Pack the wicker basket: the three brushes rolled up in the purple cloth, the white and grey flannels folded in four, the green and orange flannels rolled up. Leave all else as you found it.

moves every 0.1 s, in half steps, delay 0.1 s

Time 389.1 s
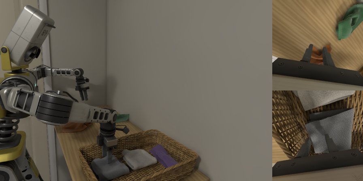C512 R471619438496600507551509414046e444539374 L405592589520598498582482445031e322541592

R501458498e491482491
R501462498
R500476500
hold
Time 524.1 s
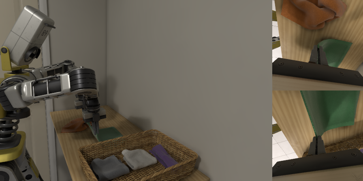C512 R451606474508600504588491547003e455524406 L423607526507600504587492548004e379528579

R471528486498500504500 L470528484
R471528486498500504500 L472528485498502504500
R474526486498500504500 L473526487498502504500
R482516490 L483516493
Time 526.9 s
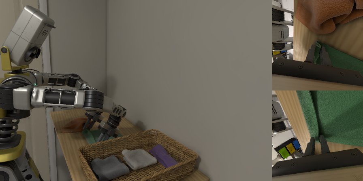C512 R454625475451583473572556541018e458548429 L423624525452583472573555541018e390551571

R509496505503500495500 L507496504502500496500
R514494508503500495500 L516494509504500493500
R518494510504500493503 L519494511504500493500e504484497
R518494508504500493500 L519496511504500493500
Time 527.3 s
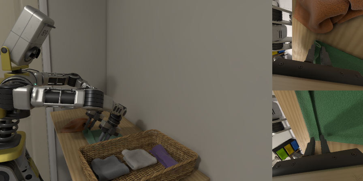C512 R456624477454585475574552542019e458547429 L425623526455586475574552542018e390550571

R518494508504500493500 L520496509504500493500
R516494509504500493509 L518494508505500491512
R511490506507500488500 L511488504507500488500
R505484503510500482500 L505484503510500482500
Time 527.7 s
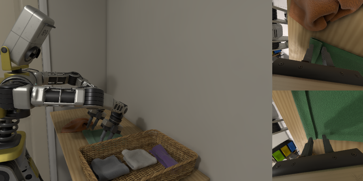C512 R460622479459589478577546544030e458545429 L429622528460589477577546544030e391547570

R502482501512500479500e503462474 L502482501511500481500
R499484502512500479500 L500484500512500479500
R487492502511500476500 L496492491513500477500
R474500502514502475500 L491498479514500475500e493468505
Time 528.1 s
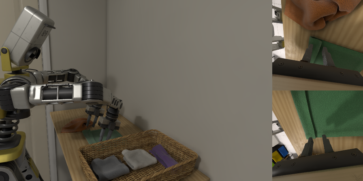C512 R460619479474595486583530547030e459538424 L430619528474596485583529547030e388542574

R465504501514500475500 L488504473514500474500e497472501
R464502503514500474500 L486504472514500474500e498478499
R465504506514500474500 L488504473514500475500e503478495
R464504503514500475500 L488504473514500475500e509482489
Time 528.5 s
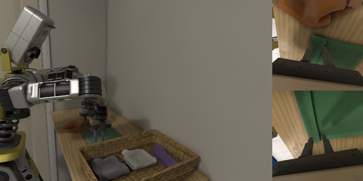C512 R452620480494600496587507549030e458532418 L427620522494600496587507549030e387536574

R464504503514500475500 L489504471514500474500
R467504502514500475500 L488504473514500475500
R480502503510500485500 L493500484509500484500
hold
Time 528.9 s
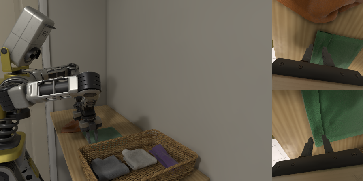C512 R445620480511599506586487549030e457528418 L424620516512599506587487548030e389533571

R500500500
hold
R500502500 L500504500499500502497
R499516497496502503500 L503518499498502504497
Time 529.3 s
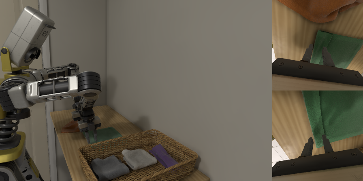C512 R445620480512599507586486548030e457528418 L424620517513599507586486548030e390533571

R496530495496504503500 L506530501497502505500
R496528498496504503500 L504528502498502504500
R498518499 L500520500
R500514500500500500500 L500516500
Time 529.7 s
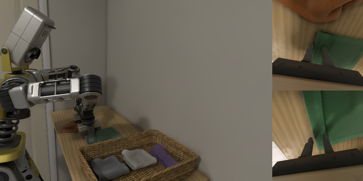C512 R444625480510599505588489547030e458531420 L425625517510599505587489547027e391536570

R500514500 L500514500
R500508500 L500508500
hold
hold
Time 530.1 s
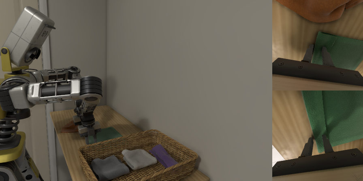C512 R444628480511599505588488547030e458533420 L425628517510599505587488547027e391538570

R500502500
R500504500
R500504500 L500502500
R500506500503500499500
R499506502503500499493 L500502500501502498495
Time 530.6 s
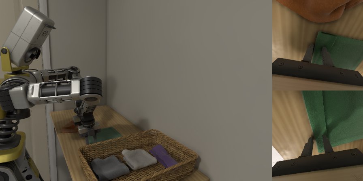C512 R444628480511599505588488547030e458533420 L425628517510599505587488547027e391538570

hold
R498502499500500500492 L497500501500500500491
R496502498
R496502498499500502492 L498502499500500500492
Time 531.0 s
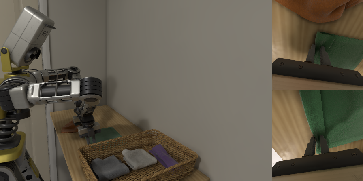C512 R444629480511599506588487547016e458534420 L425628517511599506588488547017e391538570

R496504498499500502492
L498502499502500501495
L498502499
R499504497 L498504499
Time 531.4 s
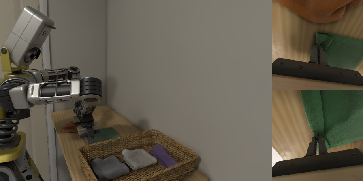C512 R444629480511599506588487547009e458534420 L425628516511599506588488547004e392538570

hold
R498506499
L500504500
hold
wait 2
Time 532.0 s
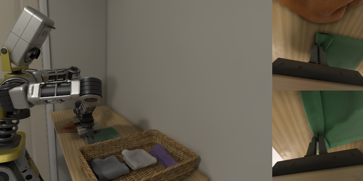C512 R444629480511599506588487547009e458534420 L425628516511599507588487547004e392538570

hold
R499506497
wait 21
R498508499
hold
R499506497
hold
hold
hold
hold
hold
hold
hold
hold
hold
hold
hold
hold
hold
hold
L500506500
L500504500
hold
hold
hold
hold
hold
R498504499
hold
hold
R499504497 L500502500
R503498499497500505500 L504494502495500504500
R506490501495500509500 L507486504493500508500
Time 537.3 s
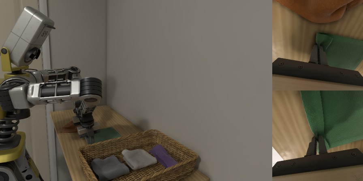C512 R444629480511599506588488547008e458534420 L424628516510599506588488547004e392538570

R510486503492500510500 L508482507494500511500
R510484503494500511495 L508482507494500511500
R508482502494500511500 L509482505494500511500
R510482503494500511500 L509482505494500511500
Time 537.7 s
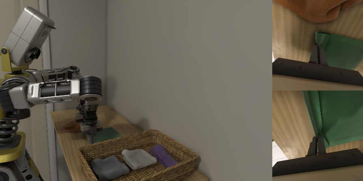C512 R445626480503600502588497547004e458533420 L426624518503600501588497547004e390537571

R511484504491500516500 L511484506491500516500
R513488505488500521500 L512486507488500521500
R512490507486500525500 L512488507486500525500e508510493
R511490506486500525500 L512488507486500525500e509506491
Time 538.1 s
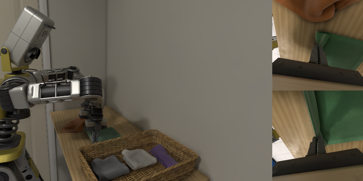C512 R448622481490599495588511547004e458533420 L429621519490599494588512547004e390538572

R513488505486500525500 L512490507488500525500e510514490
R513490505486500525500 L515490506489500524500e515522485
R515496506487500523500 L515496506487500523500e516522484
R512504507488500521500 L512504507487500523500
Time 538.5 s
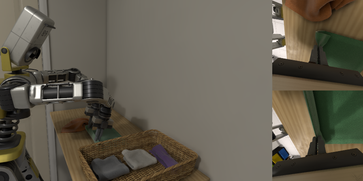C512 R451620483472595485584532544004e458537425 L432618520472595485584532545004e392541569

R512508507488500521500 L512508507488500521500
R515506506488500521500 L516508509488500521500
R513506505487500523500 L514508508490500522500
R512508507488500521500 L515508506490500522500
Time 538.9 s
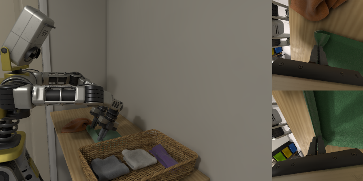C512 R454621484457587477577549541004e458543433 L435620522457587476577549541004e396547564

R512510507491500516500 L514512508491500516500
R513512505493500512500 L512516507493500512500
R511514504494500511500 L511516506494500511500
R511516504494500511500 L511516506496500511500
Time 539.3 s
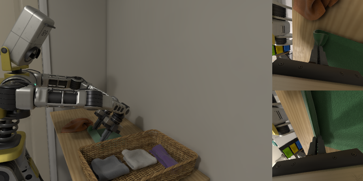C512 R456623485447580472570560537004e455550441 L438622523447579471570561537004e401553557

R511514504492498510500 L512518507496500511500
R509512505492498510500 L511516506495502509500
R505508503496500507500 L505510503497502505500
hold
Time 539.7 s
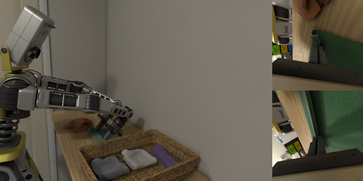C512 R458626487441574468565567535004e450557451 L440626524441574468566567534004e404560547

hold
L502500501
hold
hold
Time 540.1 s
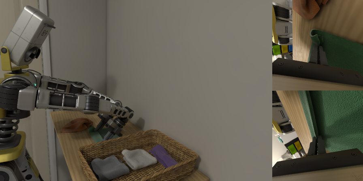C512 R458626487441574468565567535004e449558452 L440626524441574468566567535004e405561545

L498494499501500498500
L495486497503498495500
L496482495503498495500
L496482495503500495500
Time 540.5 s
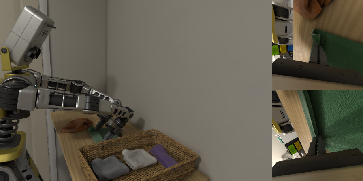C512 R459626487441574468565567535004e449558452 L440624524443576469567565536004e404559548

L494482494503500495500
L494482494503500495500
L494484494503500495500e494476519
L494486494504500493500e494474519
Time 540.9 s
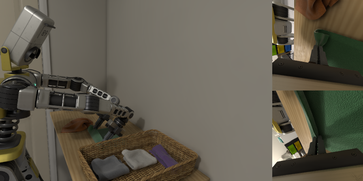C512 R459626487441574468565567535004e449558452 L438620523446579471570561537004e402554554

L492486493504500493500
L491486495504500493500
L491488495504500493500
L494488494504500493500
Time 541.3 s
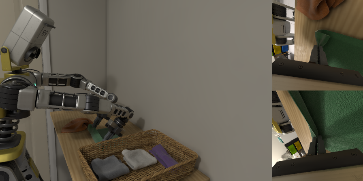C512 R459626487441574468565567535004e449558452 L437617521451583474573556539004e400549559

L496492495503500495500
hold
hold
hold
L496502500493500512500
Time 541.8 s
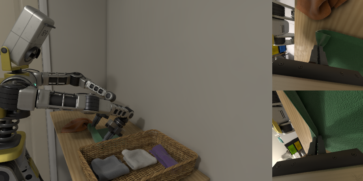C512 R458626487441574468565567535004e449558452 L436616521453585475575553540004e399547561

L492502498486500525500
L493502496485500528500
L493502496485502528500
L490502497486502529500
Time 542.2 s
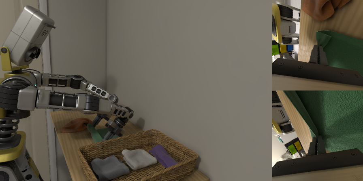C512 R459626487441574468565567535004e449558452 L435616520442575468566566536004e401552557

L492502498487500527500
L497510501490500518500
L501518503
L505516507502502496500
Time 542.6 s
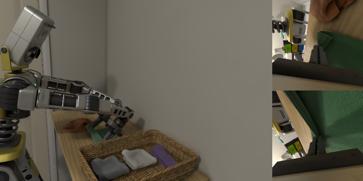C512 R458626487441574468565567535004e449558452 L434617520430560462553580528004e404560546

L511510509504500493500
L513508509505500491500
L512508507505500491500
L511508509505500491500
